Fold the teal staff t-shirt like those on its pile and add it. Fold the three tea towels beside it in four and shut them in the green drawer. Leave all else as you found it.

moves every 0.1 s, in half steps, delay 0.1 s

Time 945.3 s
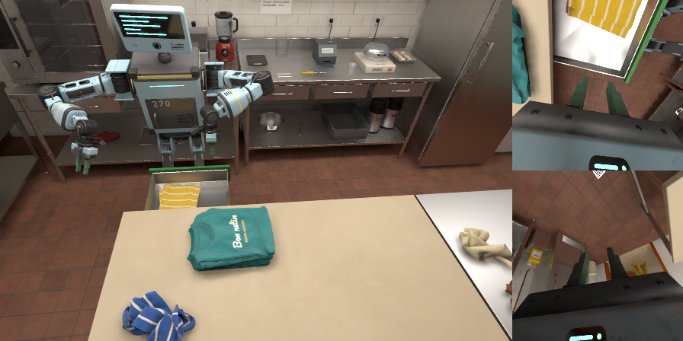C542 R297753524478587456591502458034e252695596 L451746558500600499488501599034e512672601

R484498499
R496498499500504500500 L501498501
hold
hold
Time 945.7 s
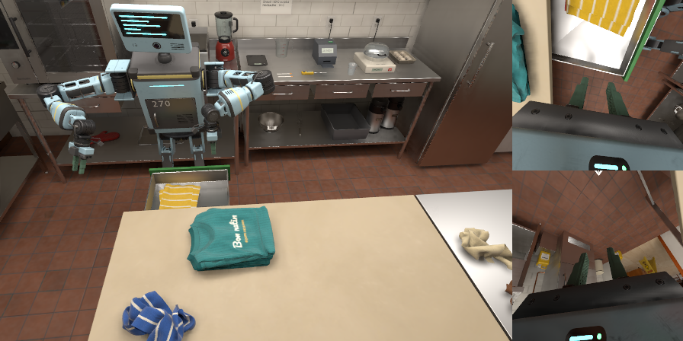C542 R294752524475587456587500451034e251695597 L452745559500600500489500599034e513672602

R500500500
B500501500
B500504500
B500507500
B500510500
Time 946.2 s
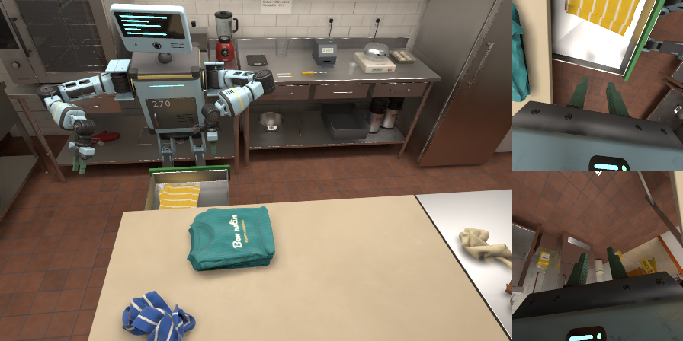C542 R295753524475587456587500451034e252695597 L453745559501600500488500599034e513672603

B500513500
B500515500
B500518500
B500521500
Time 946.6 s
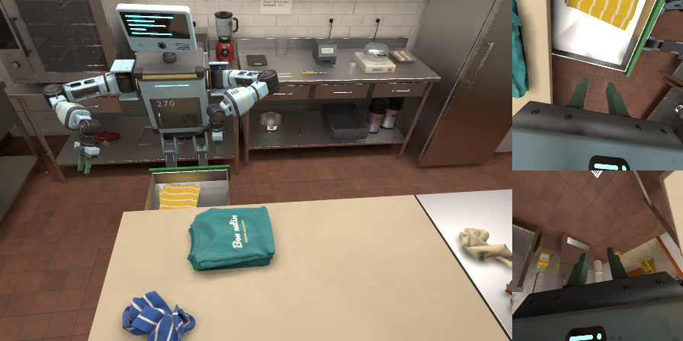C542 R302753525475587456587500451034e259695598 L460745560500600500488500599034e521672603

B501523500
B501525500
B500527500
B500529500
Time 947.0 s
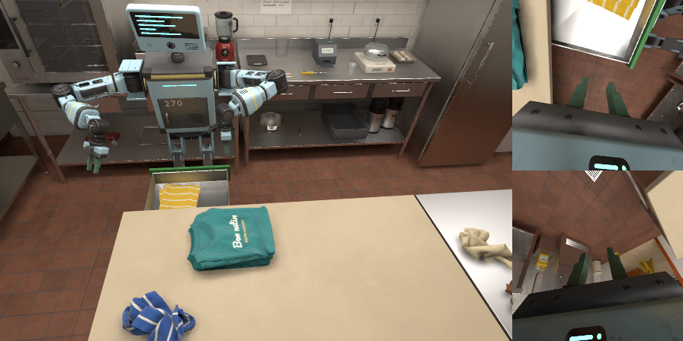C542 R312753525475587457587500451034e267695599 L470745560500600500488500599034e529672604

B501530500
B501532500
B501534500
B500536500
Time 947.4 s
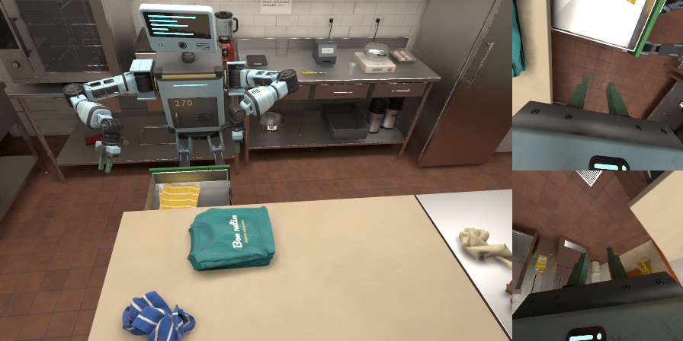C542 R325753527475587456587500451034e280695600 L483745562500600500488500599034e542672606

B500536500
B501537500
B501538500
B501539500
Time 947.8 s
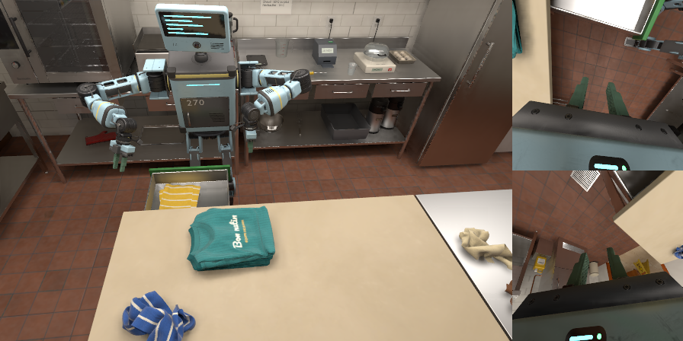C542 R342752529475587456587500451034e296695602 L500745564500600500488500599034e558672607

B500538500
B500539500
B501539500
B501538500
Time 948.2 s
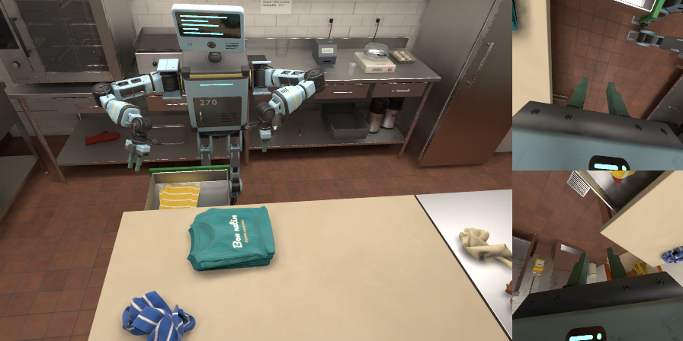C542 R359752531475587456587500451034e314695604 L517745566500600500488500599034e575672609

B501537500
B500537500
B500537500
B501535500
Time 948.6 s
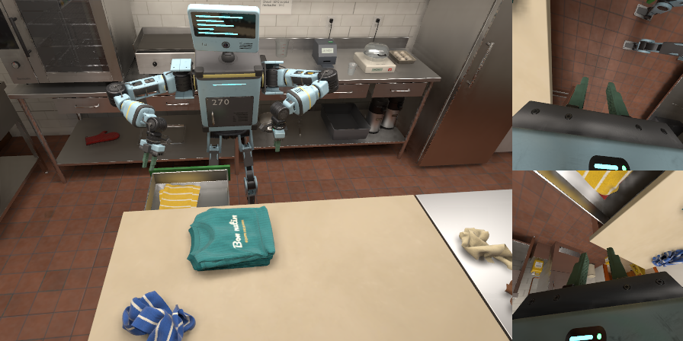C542 R376752532475587457587500451034e330695605 L534745567500600500488500599034e592672611

B501534500
B500532500
B500530500
B501528500
